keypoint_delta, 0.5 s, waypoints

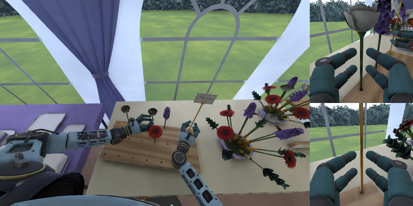R 222 544 333, 50 3 87, 87 1 -50, 16, tips 19 -16 131, 19 16 131, -19 16 131, -19 -16 131. L -27 545 370, 87 4 50, 50 -1 -87, 16, tips 19 16 131, 19 -16 131, -19 -16 131, -19 16 131. Base. Camera 682, 0 72 69, 100 0 0

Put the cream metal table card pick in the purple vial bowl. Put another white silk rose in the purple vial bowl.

R505500507503501498495501502t500500500i500499500r500500500 L508500504497500505501500497i500501500m500500500r500499500 B500501500
